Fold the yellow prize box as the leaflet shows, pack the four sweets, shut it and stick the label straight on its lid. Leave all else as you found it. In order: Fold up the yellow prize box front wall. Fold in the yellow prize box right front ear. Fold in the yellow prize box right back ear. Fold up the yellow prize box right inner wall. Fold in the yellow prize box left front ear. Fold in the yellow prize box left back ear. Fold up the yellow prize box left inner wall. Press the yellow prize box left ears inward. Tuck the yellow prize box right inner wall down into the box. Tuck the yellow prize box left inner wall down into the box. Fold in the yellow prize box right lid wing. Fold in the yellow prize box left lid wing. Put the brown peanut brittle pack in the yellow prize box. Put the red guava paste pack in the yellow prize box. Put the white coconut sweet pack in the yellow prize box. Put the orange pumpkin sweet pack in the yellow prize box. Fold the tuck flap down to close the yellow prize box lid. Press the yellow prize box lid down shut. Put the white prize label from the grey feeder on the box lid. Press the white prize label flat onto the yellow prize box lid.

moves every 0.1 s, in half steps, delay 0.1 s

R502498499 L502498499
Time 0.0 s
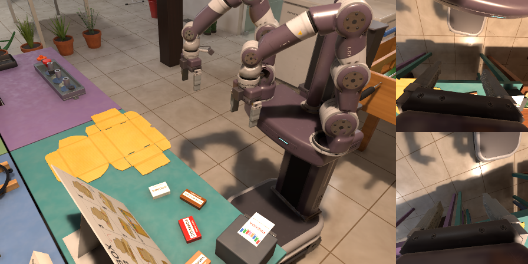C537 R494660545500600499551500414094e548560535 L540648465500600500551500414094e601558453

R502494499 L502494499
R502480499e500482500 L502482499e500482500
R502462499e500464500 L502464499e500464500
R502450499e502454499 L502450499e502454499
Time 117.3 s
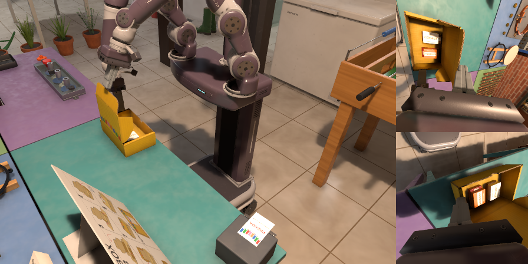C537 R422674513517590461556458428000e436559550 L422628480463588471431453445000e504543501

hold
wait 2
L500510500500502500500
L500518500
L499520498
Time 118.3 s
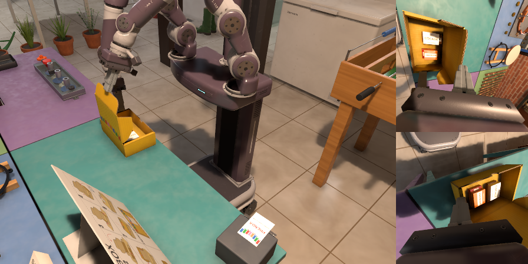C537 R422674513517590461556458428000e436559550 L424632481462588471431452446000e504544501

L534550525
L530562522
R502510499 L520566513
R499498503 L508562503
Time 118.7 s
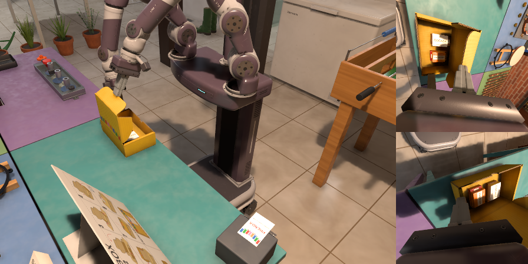C537 R422674513517590461556458428000e436559550 L430642486462588471431452446000e502545503

R492480507 L499554498
R475454512 L499534498
R459436516500500500500 L502512499
R441436502
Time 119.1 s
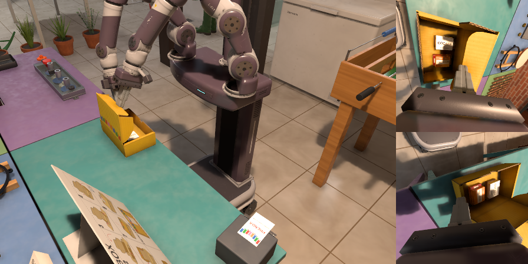C537 R419668514517591461556459428000e438555554 L429651485463588471430453446000e498549503

R427446480499500498500
R422460456
R427472441
R449478426
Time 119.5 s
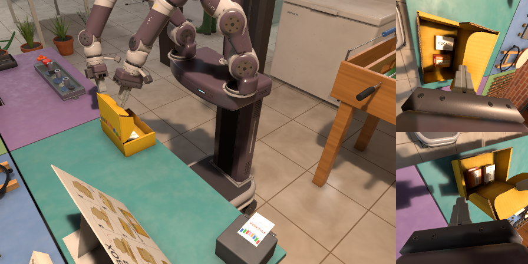C537 R402657507519590461555458428000e435557553 L429651485463588471430453446000e498549503

R475480417497500499500
R516484416
R548490420
R562494430498500501500
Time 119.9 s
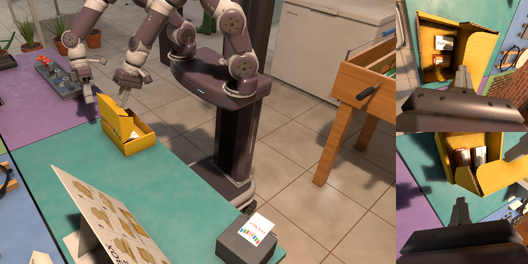C537 R403654491519590461555457429000e436560545 L429651485463588471430453446000e498549503

R559496442497500499500
R538498465
hold
hold
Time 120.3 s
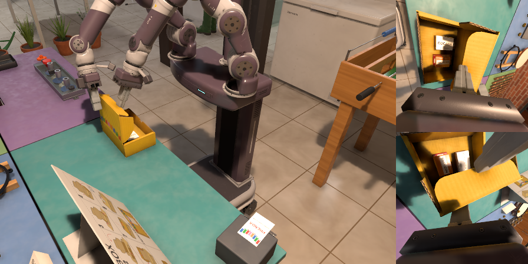C537 R411654483520590460555456429000e440559541 L429651485463588471430453446000e498549503

hold
R509498507 L512506508
R520500513 L522512517
R528502521 L530518522
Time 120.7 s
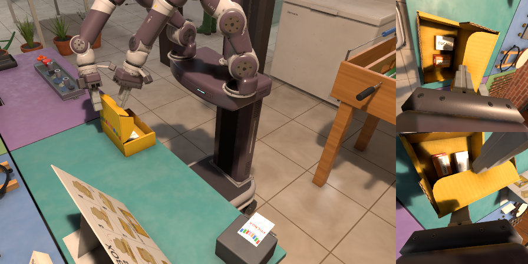C537 R412654484520589460555456429000e441558542 L431652487463588471430453446000e499549504

R531506524 L531524524
R529510525 L533532523
R529516523 L533538523e494514511
R529520523 L530542522e488514513
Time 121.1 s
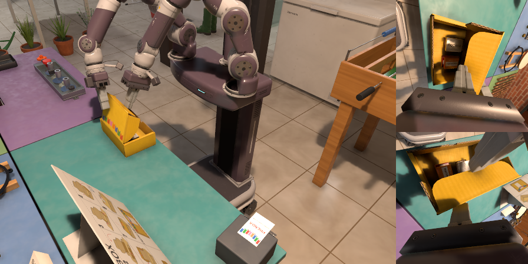C537 R417656488520589460555456429000e443555544 L437657491463588471431453446000e500550506

R528522521e502500499 L527544519e489522511
R527524519 L523544514
R524526516 L518542512
R520528513502498499500 L514538509
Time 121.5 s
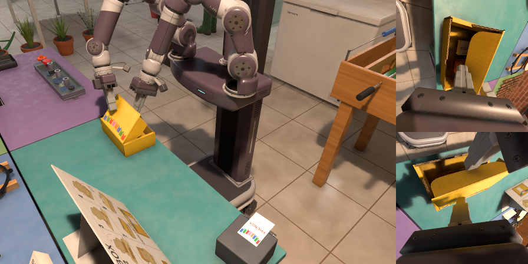C537 R423661493520589459555456429000e443555544 L442667495463588471430453446000e498556509

R515528511 L509534507
R513528510 L509530505
R512528508 L509524507
R509528507 L516506509
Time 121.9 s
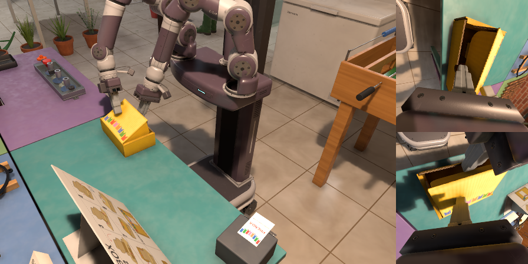C537 R425666494520589460555456429000e442557543 L445675497463588471430453446000e496561510

R509526507 L526488511
R507526506 L548470507
R506524504 L563460496500500500530
R505520502 L542464477504500499500
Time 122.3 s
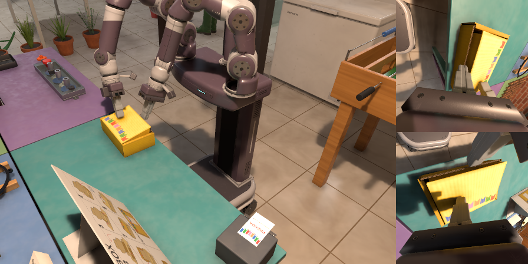C537 R426671495520589460555456429000e440560541 L451671498463588471430453446000e505556510

R503516501 L509474453509498494500
R500514500 L488490423513498495500
R499510498 L484500401516498496500
R499506498 L489504392515498500500
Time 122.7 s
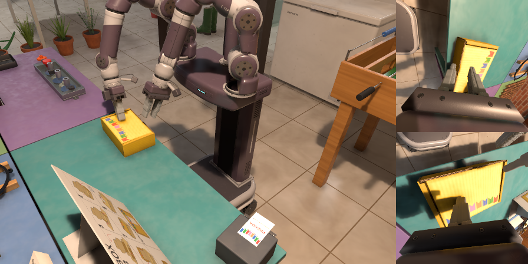C537 R426674495520589460555456429000e439562540 L452667483466592479429460441030e505553499

R499504498 L495506390515498505500
R500494500 L502504387513498510500
R500482500503500501518 L511502388509498512500
R501472502510500509500 L520500389504498516500
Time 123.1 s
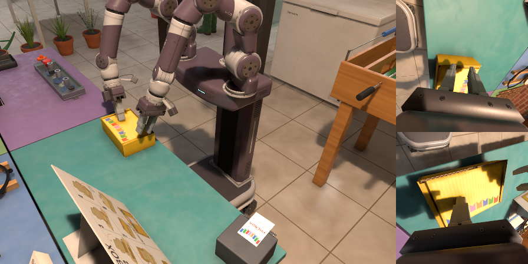C537 R426673495520590461555457429013e440561541 L452668460461591488432463437030e508557485

R501466504519500516500 L529498389502498516500
R503464501523500519500 L538496392500498517500
R500466496523500519500 L544496394498498516500
R496468489523500521500 L549496396494496517500e543534463
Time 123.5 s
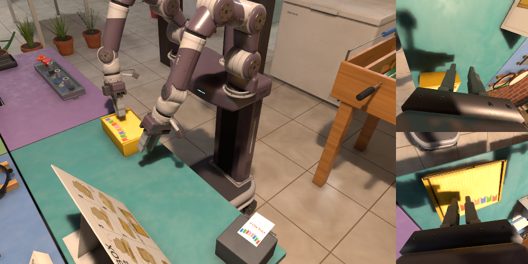C537 R427667496511596473559472424018e448554540 L458668440452587489437457436030e516563475

R493472481525500520500 L557496402494496517500e547536468
R493478481525500518500 L566494407492496518500
R492486486523500519500 L572492411490496517500
R495492493514500514500 L578492415487494516500
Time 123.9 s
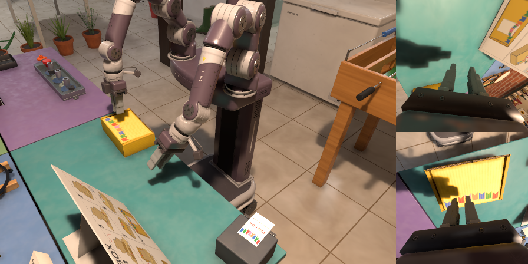C537 R425661492495600492561497421018e454553535 L473667416440578484445445437030e526569468

R497496499 L583492422485494517500
L589490427483492516500
L594490434482492514500
L597490442482492514500
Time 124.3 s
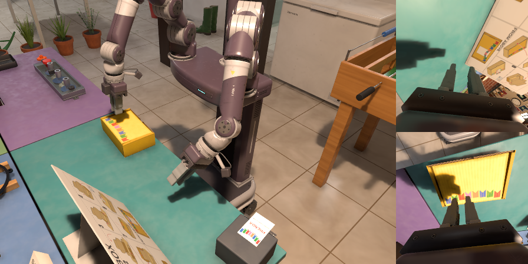C537 R425661491493600495561500421018e455553534 L491665401432569473455433441030e537574462

L601492446479492513500
Re502500499 L604492454478492511500e554530495
L609490460478490509500
L610490469478490509500
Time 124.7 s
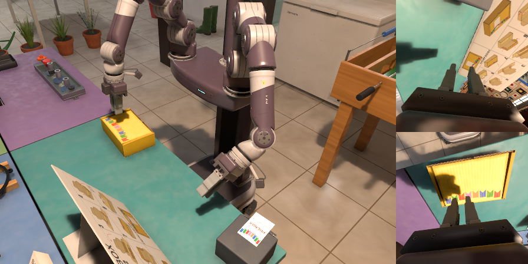C537 R425661491493600495561500421018e455553534 L510664391429559462463422449030e548580461

L611492477475490508500
L614494484474488506500
L615494491474488506500
L614496499475488503500
